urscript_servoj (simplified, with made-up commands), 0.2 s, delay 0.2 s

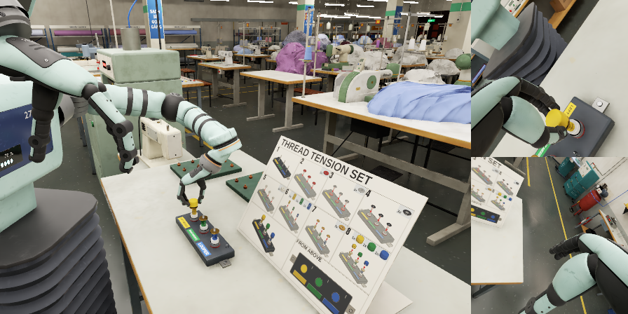R joints 105 95 -65 111 -117 98 -166, 468 -310 1224, 0 0 -100, 100 0 0, 81, tips 13 -10 103, 18 89 104, 3 90 105. L joints 67 53 -66 89 151 -116 -70, 416 198 884, -1 2 -100, 92 40 0, 20, tips 12 -21 104, 20 -53 106, 5 -53 105. Torso joints 253. Base. Camera 664 -575 1336, -14 92 -37, 99 15 -1
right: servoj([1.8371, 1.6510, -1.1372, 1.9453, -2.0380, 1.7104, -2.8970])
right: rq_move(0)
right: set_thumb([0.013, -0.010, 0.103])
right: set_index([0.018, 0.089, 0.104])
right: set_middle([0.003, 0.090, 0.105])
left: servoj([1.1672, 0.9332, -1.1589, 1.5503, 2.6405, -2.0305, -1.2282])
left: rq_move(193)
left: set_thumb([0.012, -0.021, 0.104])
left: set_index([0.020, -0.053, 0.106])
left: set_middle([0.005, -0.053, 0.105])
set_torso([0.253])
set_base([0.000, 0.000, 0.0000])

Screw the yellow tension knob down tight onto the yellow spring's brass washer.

left: servoj([1.2174, 0.8840, -1.2101, 1.5296, 2.6846, -2.1875, -1.3117])
left: rq_move(240)
left: set_thumb([0.014, -0.030, 0.102])
left: set_index([0.019, -0.047, 0.104])
left: set_middle([0.006, -0.051, 0.104])
set_base([0.000, 0.000, -0.0002])
